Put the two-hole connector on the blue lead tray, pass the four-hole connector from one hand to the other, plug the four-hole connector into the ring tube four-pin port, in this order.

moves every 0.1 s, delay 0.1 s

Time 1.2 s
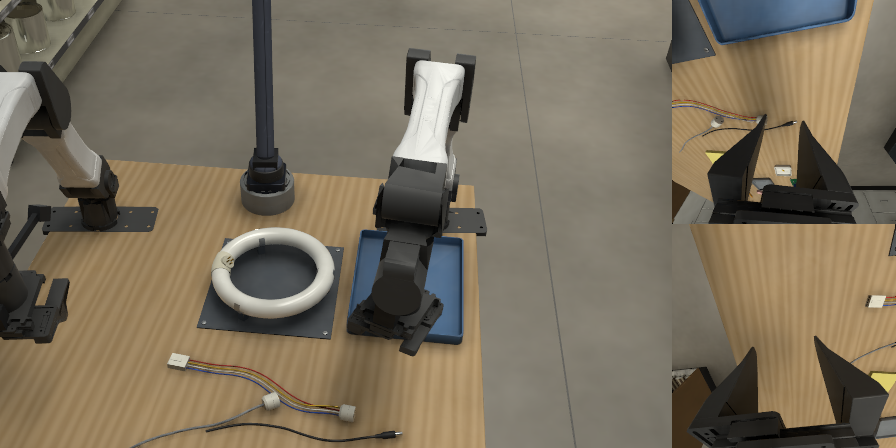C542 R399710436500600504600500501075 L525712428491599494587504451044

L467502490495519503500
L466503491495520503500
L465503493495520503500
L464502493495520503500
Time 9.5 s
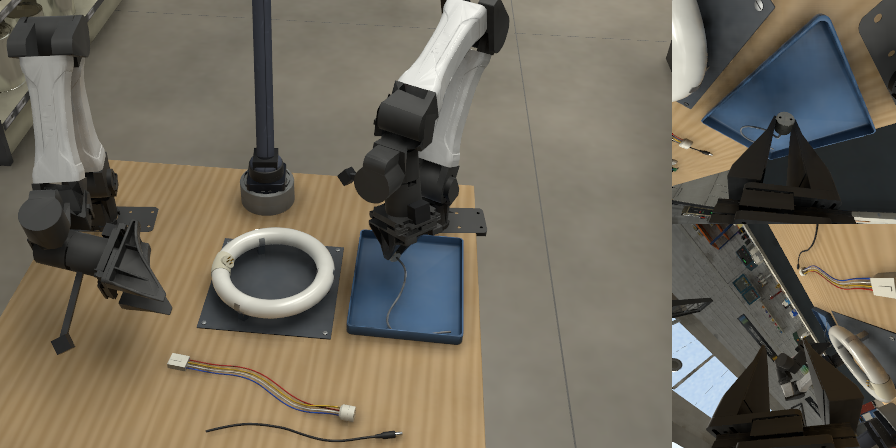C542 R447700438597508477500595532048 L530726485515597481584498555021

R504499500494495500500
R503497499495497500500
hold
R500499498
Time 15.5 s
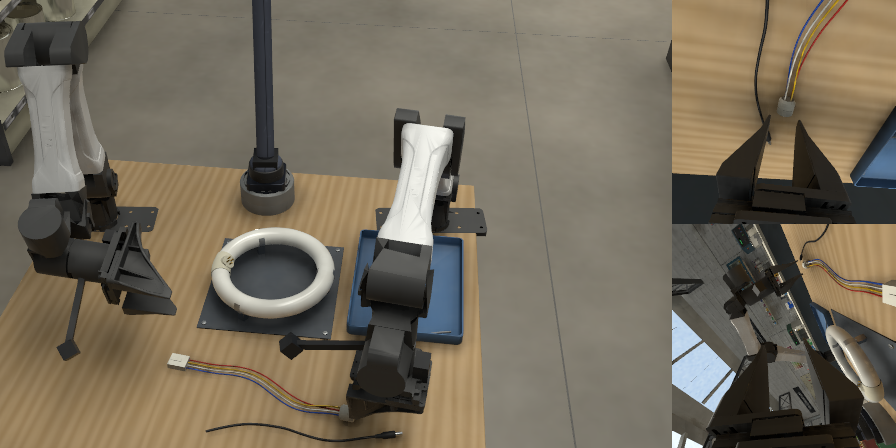C542 R449699438598506483498597525048 L512730413501600505522494597034

L499514499
L499511499
L499509500
L499507501
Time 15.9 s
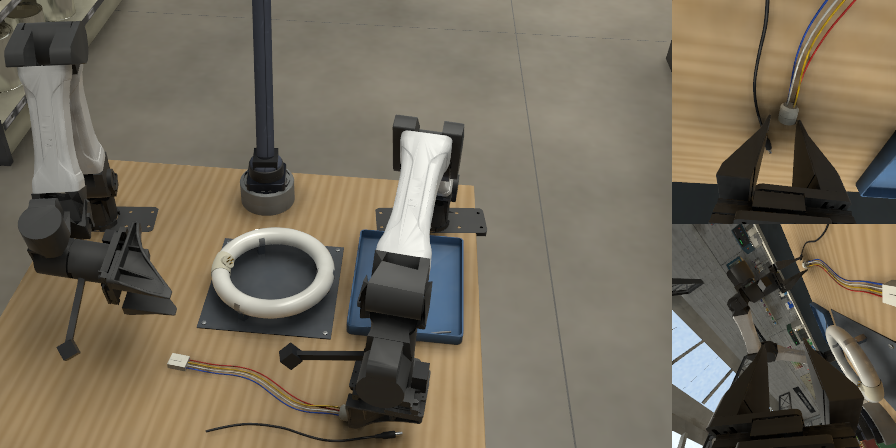C542 R449699438598506483498597525048 L512733412501600505522495597034

L498506501
hold
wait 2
L498504502
L498504503
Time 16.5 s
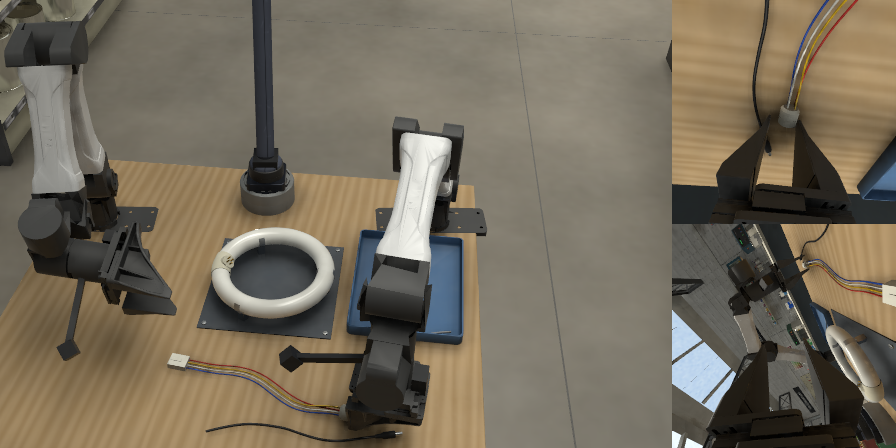C542 R449699438598506483498597525048 L512734412501600505522495597034

L498504504502500501500
L498502504
hold
hold
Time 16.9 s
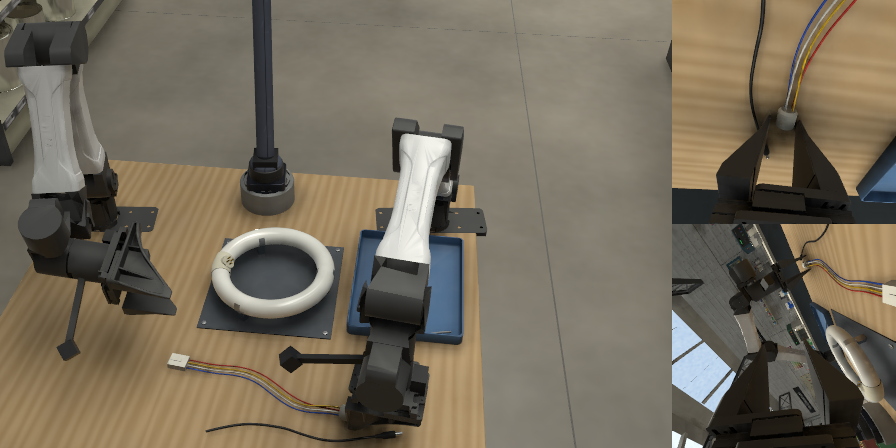C542 R449699438598506483498597525048 L511735413501600506522494597034

L499501502501500501500
L499500502
hold
hold
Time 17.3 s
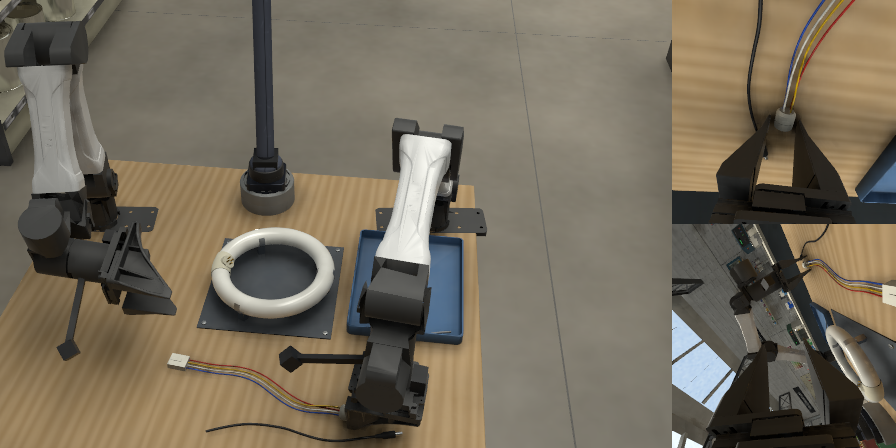C542 R449699438598506483498597525048 L511735413500600507522493597034

L499500501500500500483
hold
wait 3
L499499501501500500494
hold
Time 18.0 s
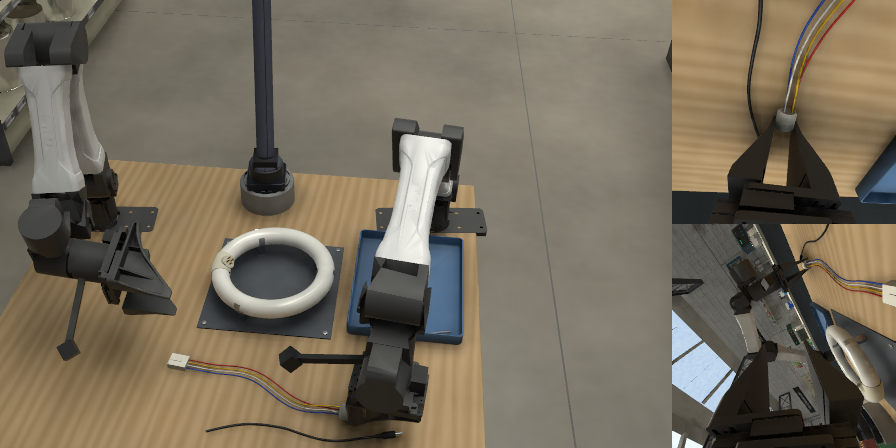C542 R449699438598506483498597525048 L511735413500600507522493597021

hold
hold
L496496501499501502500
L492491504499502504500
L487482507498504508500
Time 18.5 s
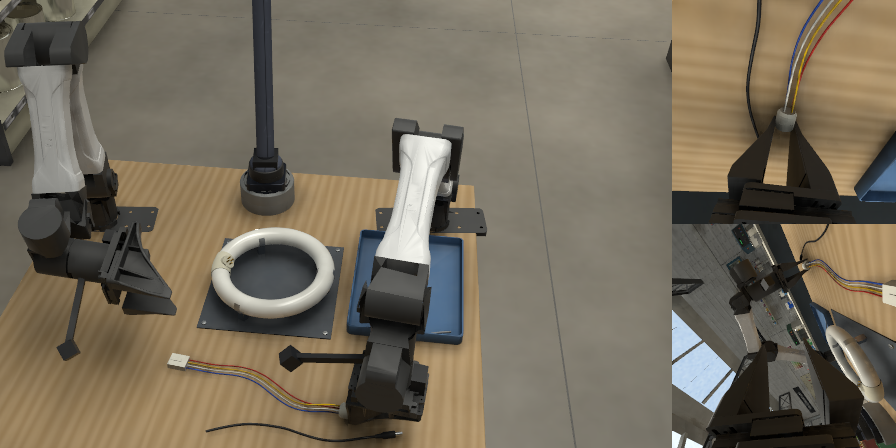C542 R449699438598506483498597525048 L511735414500600507522493597021

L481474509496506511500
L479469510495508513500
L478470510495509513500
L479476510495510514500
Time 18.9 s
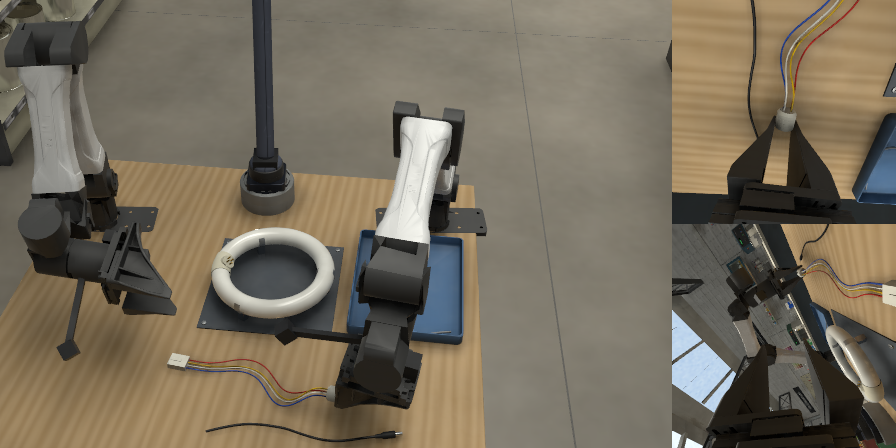C542 R449699438598506483498597525048 L505728417488599504529499596022

L479483511494512515506
L480486511494513515504
L481487511493513515500
L481488510492513516500
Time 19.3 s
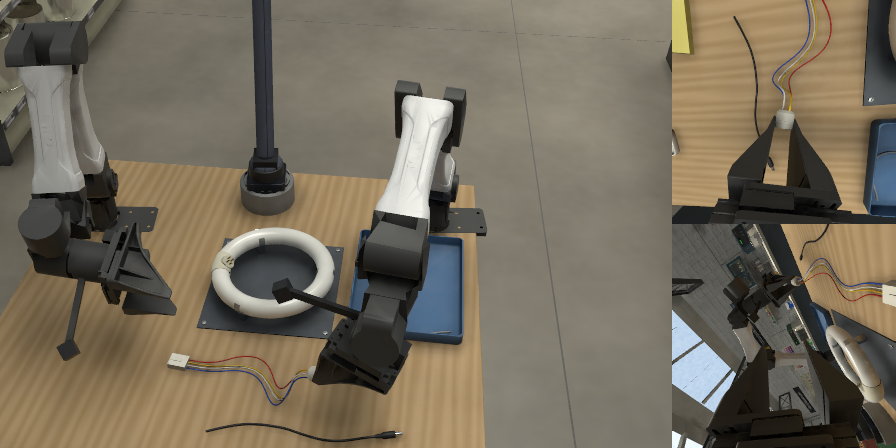C542 R449699438598506483498597525048 L498721420471596500541513590021

L480489510492513516500
L479489509492513516500
L480488509492513516500
L481487511491513516500
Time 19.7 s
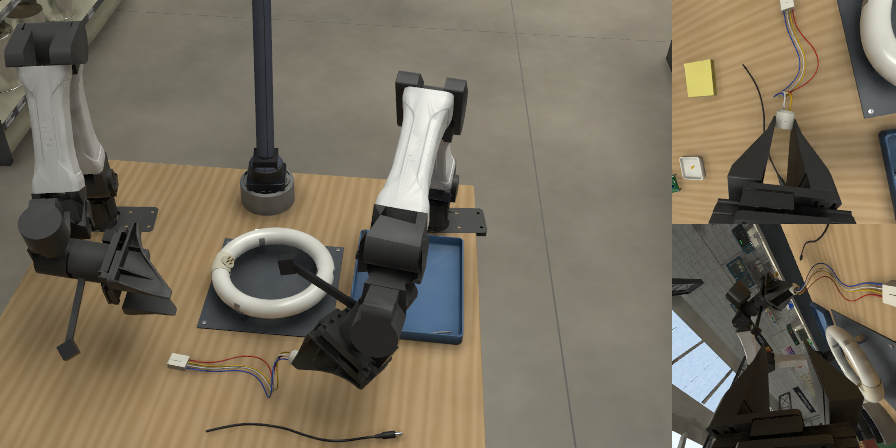C542 R449699438598506483498597525048 L491717423452588497551530580021

L481487511491513516500
R502500502 L480486512491513516500
R504499503499499500500 L479486511491513516500
R506498505499498499500 L480486511491512516500
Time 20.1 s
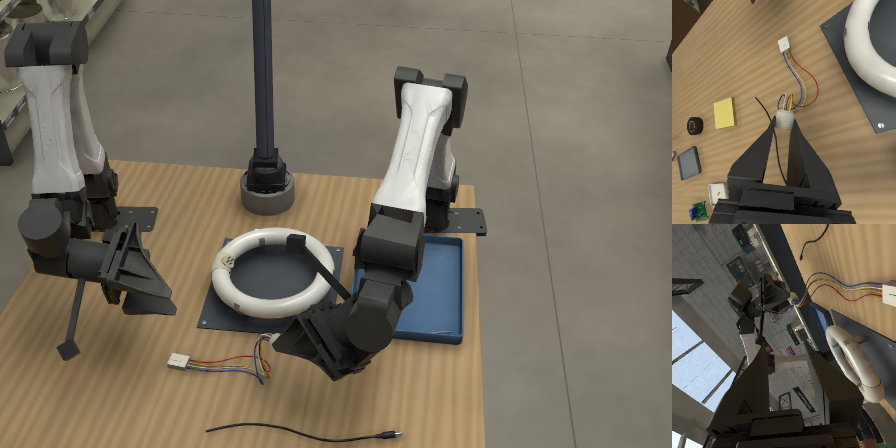C542 R449699438598506483498597525048 L484713427435576498555549567021

R510498508499497499500 L481487510491512517500
R512498510499497500500 L482487511491512517500
R513499511499497500500 L482486512491512516500
R513497511498497500500 L481486512491513516500
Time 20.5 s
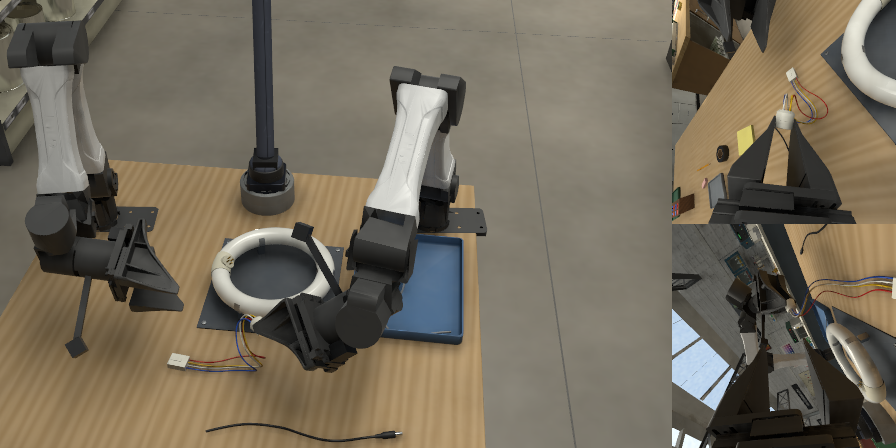C542 R452698440599505486498597523048 L477710431421561501552567552021

R512495511 L481487511491513516500
R511494510498498499500 L482490510491512516500
R510495509498497499500 L483494510492511515500
R509497508 L486496509494509512500
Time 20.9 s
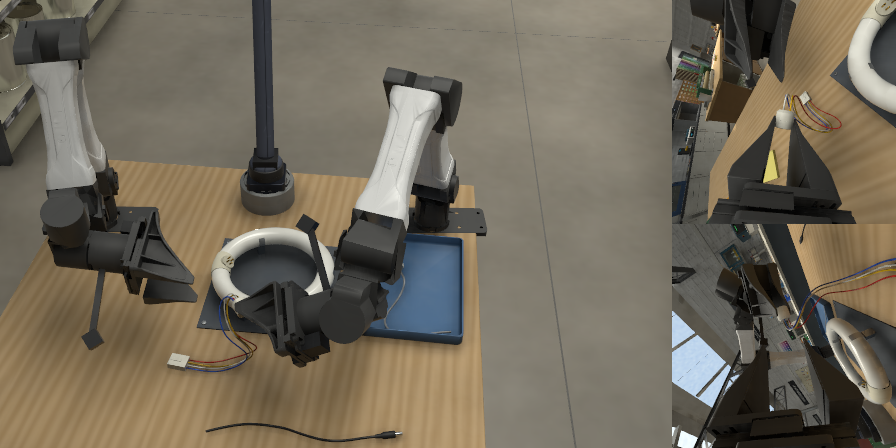C542 R457697444599505489498598521048 L470704434411544508544583535021

R507498507 L489497507496507509500
R505498505500499500500 L492498506497505506500
R503498503499499500500 L495499504498503504500
L497500503
